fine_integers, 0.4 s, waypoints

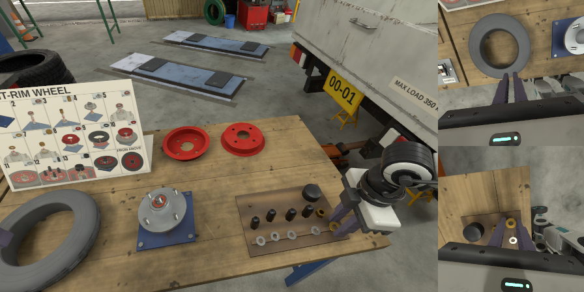R 297 -353 849, 0 0 -100, -97 26 0, 28. L 331 359 998, 0 0 -100, 0 -100 0, 12. Base. Camera 149 -13 1363, 68 -11 -72, -16 -99 0
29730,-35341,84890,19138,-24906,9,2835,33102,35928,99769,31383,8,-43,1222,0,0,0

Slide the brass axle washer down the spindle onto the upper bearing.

30111,-33745,90115,19129,-24912,19,1763,33102,35926,99770,31399,7,-42,1222,1,-1,-1
